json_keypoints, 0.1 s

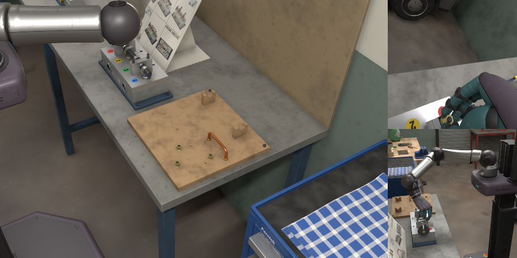R 503 179 119, 1 -1 -100, -63 78 -2, 5, tips 14 35 124, 24 55 126, 6 55 125, -10 41 58, -21 40 52. Base. Camera -13 -1066 971, 41 60 -69, 84 -53 3
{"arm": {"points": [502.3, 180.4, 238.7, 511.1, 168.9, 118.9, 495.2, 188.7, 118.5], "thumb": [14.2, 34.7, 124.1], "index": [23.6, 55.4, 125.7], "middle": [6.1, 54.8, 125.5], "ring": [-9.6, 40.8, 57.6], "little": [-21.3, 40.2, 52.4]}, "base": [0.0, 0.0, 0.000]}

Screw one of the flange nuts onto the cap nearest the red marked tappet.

{"arm": {"points": [502.0, 178.8, 238.1, 502.2, 168.2, 118.2, 502.4, 188.2, 118.0], "thumb": [17.1, 51.5, 118.2], "index": [21.6, 45.4, 121.7], "middle": [5.1, 46.8, 121.5], "ring": [-10.6, 41.7, 56.6], "little": [-21.3, 41.2, 51.4]}, "base": [-0.1, 0.1, 0.000]}
